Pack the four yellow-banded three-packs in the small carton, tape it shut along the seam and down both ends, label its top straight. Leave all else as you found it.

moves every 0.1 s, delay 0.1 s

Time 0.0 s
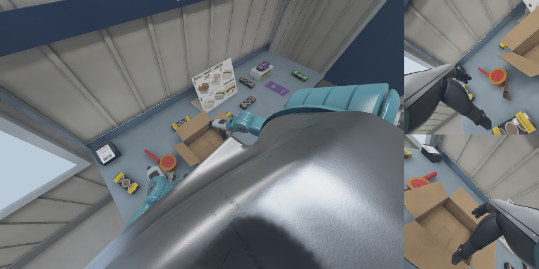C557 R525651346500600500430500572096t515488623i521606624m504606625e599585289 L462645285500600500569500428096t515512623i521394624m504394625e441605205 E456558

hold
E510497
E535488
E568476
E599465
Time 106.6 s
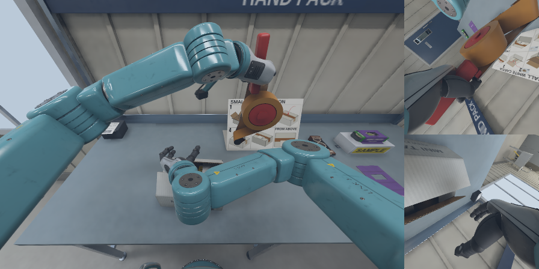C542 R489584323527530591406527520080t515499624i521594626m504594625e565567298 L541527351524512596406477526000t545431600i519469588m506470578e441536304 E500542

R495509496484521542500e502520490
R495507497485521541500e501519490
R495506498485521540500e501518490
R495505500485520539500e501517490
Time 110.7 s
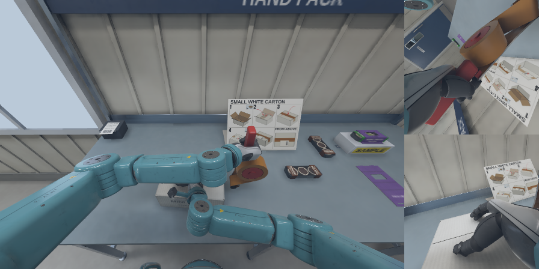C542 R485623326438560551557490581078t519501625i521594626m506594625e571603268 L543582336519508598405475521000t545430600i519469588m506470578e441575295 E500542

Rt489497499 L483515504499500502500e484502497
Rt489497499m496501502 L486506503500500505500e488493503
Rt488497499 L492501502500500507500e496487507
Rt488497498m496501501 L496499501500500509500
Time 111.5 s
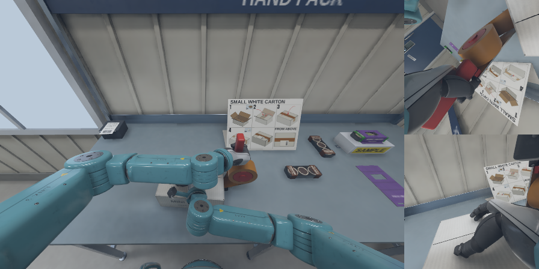C542 R485623326438559551557490581079t517500624i521594626m504594625e571603268 L537587337518509598409463520000t545429599i519469588m508471578e435573296 E500542

Rt487497498 Lt491483477
hold
L497500502500500504500t493484478
L497500502500500506500
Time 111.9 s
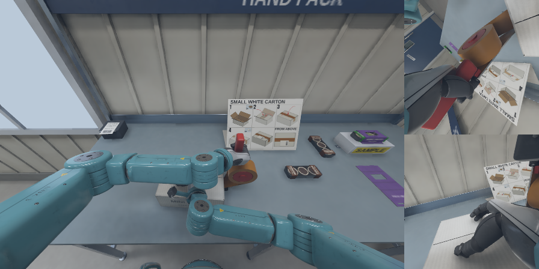C542 R485623326438559551557490581079t516500624i521594626m504594626e571603268 L536587337518510598409463520000t542428599i519468589m507471577e436572296 E500542

Rt487497498m496502500 L497497501500501506500
L498489501
L497483502
Rt487497498 L498481502
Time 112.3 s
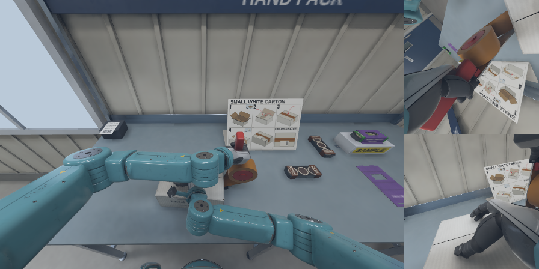C542 R485623326438559551557490581079t516500624i521594626m504594625e571603268 L536584337517510598410461520000t541428600i519468589m508471578e436570297 E500542

Rm497503501 L498481502
Rt486496498 L498480502
L497482502
L496483503499501501500
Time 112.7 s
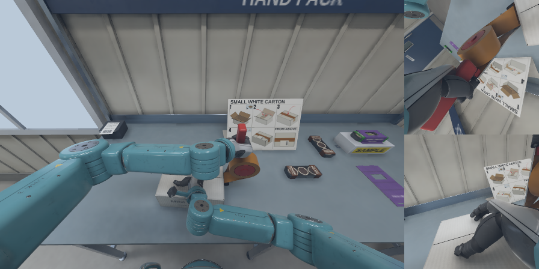C542 R485623326438559551557490581079t516500624i521594626m504594625e571603268 L536576337518509598410461520000t541428600i519468589m508471578e436566299 E500542

L494485504499501499500
L494487503499500499500
L490492502499500499500
L485497502499501498500
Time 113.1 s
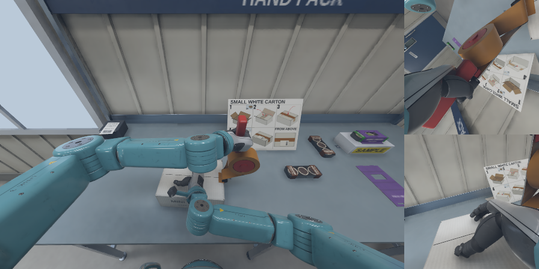C542 R485623326438559551558491581079t515500625i521594626m504594626e571603268 L534571338518510598409465520000t541428600i519468589m507470577e434563300 E500542

Rm497504500 L478501503499501496500
Rt486496497 L474501503499501494500t497485479
L470501503499500493500t498486482
Rm498504500 L466501503499500492500i499503497
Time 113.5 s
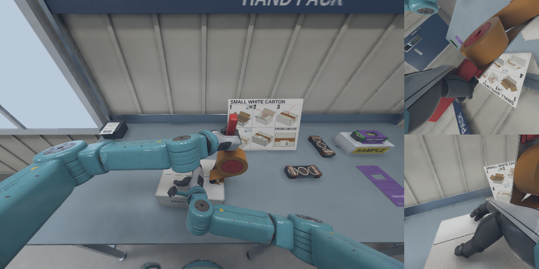C542 R485623326437559551557491581079t515500624i521594626m504594625e571603268 L525571339519509598407471521000t539425594i519468589m506470574e425565297 E500542

L472502503499500493500m500499496
L485502503i500503496
hold
Rt486495498
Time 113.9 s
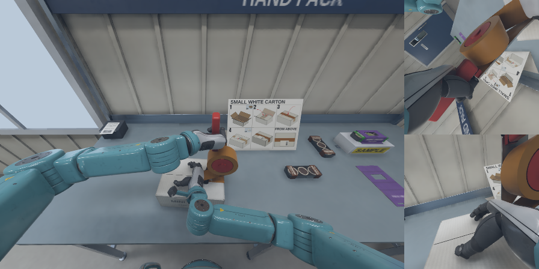C542 R485623326437559551557491581079t515500624i521594626m504595625e571603268 L516570339520508598405479521000t540425593i519468589m506470574e413568292 E500542

Rm498503501 L500503501
R502508498t486496498
R508499490499498498500
R514491480498496498500t486496497
R520489472497491498500m499500500e533495497
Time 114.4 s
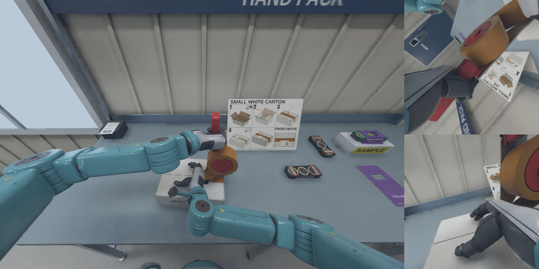C542 R486622324437560550557492582081t514499624i521594626m503597626e573603267 L516570339520508598405479521000t540425593i519468588m506470574e413567291 E500542

R522491469495485499500t495499499m501497500e544490497
R522494468494482500500t509502502m502497500e548486496
R522496468494482501500t512503503e548483494 L498502500500499499500
R521497469494483501500t511503502e546480493 L484501497502498496500
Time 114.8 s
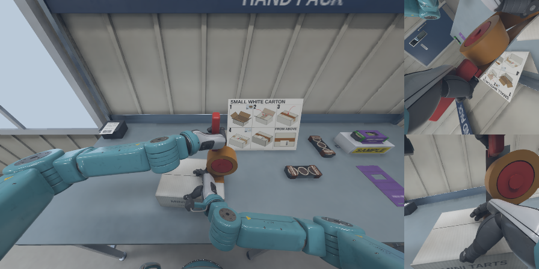C542 R494619311430564534541497591083t504497623i521594626m503595626e589600265 L516570339520508598405478521000t540425593i519468588m506470574e413567291 E500542

R519501471494484501500e541479492 L468500495505498494500
R513511480496489500500m499500499e528486491 L459501498504499493500
R506516491498495500500m499500499e514495492 L459503503501499493500
R502512497499498500500e504500496 L460503506500500493500
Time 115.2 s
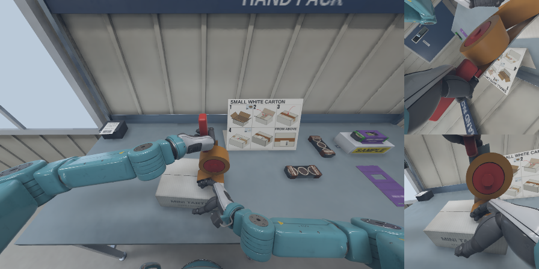C542 R502620299425564514521503598080t515500625i521594626m504594626e605593262 L505569338518503598403485518000t540425593i519468588m506470574e403570284 E500542

R501507499 L460504507500500493500
L460504506500500493500
Rm497499501 L460505505499500493500
L460505504499499493500
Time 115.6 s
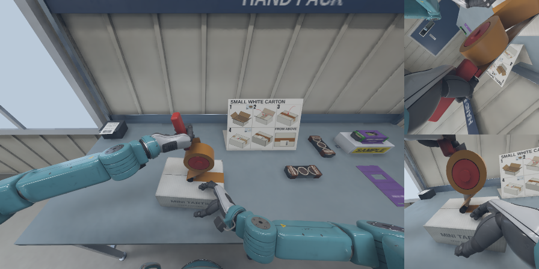C542 R502622298424564513519503598080t515500625i521594626m507595624e606593261 L489569340519502598402495519000t540425593i519468588m506470574e389570271 E500542

L459506504500499493500
Rm496499502 L460506504500500493500
L460506505500500493500
Rm495499502 L460507505500499493500
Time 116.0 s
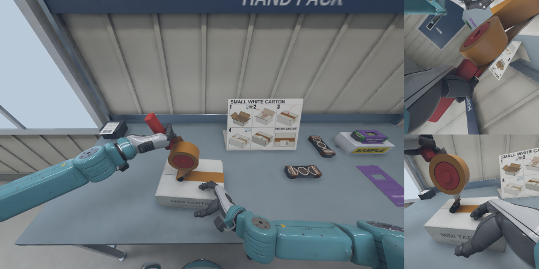C542 R502622298424564513519502598080t515500625i521594626m507595625e606593261 L472570341519501598402506519000t540425593i519468588m507470574e381570257 E500542

Rm495499501 L460507505500499493500
Rm495499501 L459507504500499494500
Rm494499501 L459508504500499494500
Rm494499500 L459508505500499494500
